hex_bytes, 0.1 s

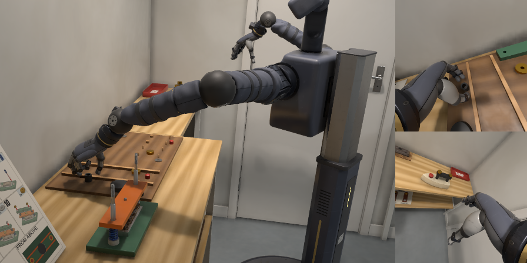R 239 341 2043, 0 100 0, -77 0 63, 96, tips 15 -12 123, 21 106 124, 4 106 125, -13 107 122, -28 104 102. L -307 574 1200, -2 97 24, 100 0 10, 39, tips 16 -19 125, 24 -73 125, 6 -74 125, -10 -40 66, -22 -40 59. Base. Camera 621, 2 33 94, 100 -6 0

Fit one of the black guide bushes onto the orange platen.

8008008008008008000008008008008008008008008008008008008008008008007FB7FB829800800800A1D8017EB80080A80C800800800800800800800800800800800800800
